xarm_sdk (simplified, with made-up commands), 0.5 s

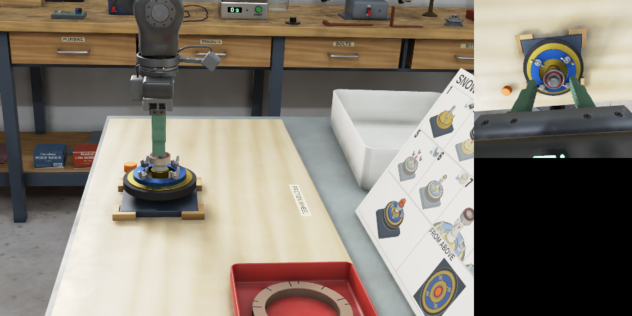R 530 1 121, 0 0 -100, 2 -100 0, 53. Base. Camera 581 -1016 500, 7 93 -37, 100 -7 4
arm.set_servo_cartesian([529.5, 0.9, 120.9, -179.9, 0.1, 1.1])
arm.set_gripper_position(408)
base.move(0.0, 0.0, 0.0)

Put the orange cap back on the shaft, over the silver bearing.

arm.set_servo_cartesian([492.3, 77.1, 139.3, -179.9, 0.1, 1.2])
arm.set_gripper_position(316)
base.move(0.0, 0.2, 0.0)
